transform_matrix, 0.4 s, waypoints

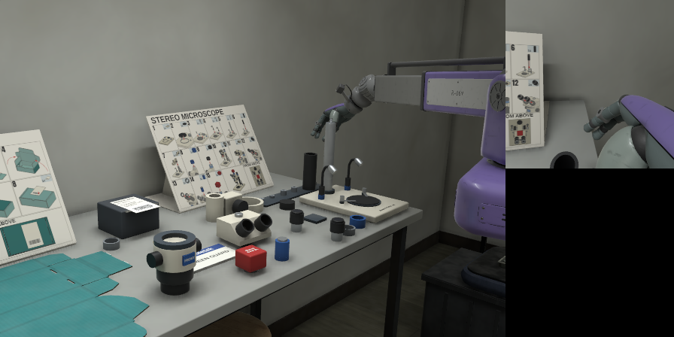R 731 -511 187, 31 39 -86, 77 -63 -1, 56, tips 15 12 122, 24 83 123, 6 83 123, -9 31 78, -18 32 70. Base. Camera -48 1162 530, 51 -82 -24, -85 -53 3
matrix: 0.551 0.774 0.314 0.731 0.666 -0.634 0.394 -0.511 0.504 -0.008 -0.864 0.187; gripper: 0.056; thumb: 0.015 0.012 0.122; index: 0.024 0.083 0.123; middle: 0.006 0.083 0.123; ring: -0.009 0.031 0.078; little: -0.018 0.032 0.070
base: 0.000 0.000 0.000

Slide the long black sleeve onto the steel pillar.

matrix: 0.410 0.863 0.295 0.734 0.697 -0.505 0.510 -0.516 0.589 -0.003 -0.808 0.157
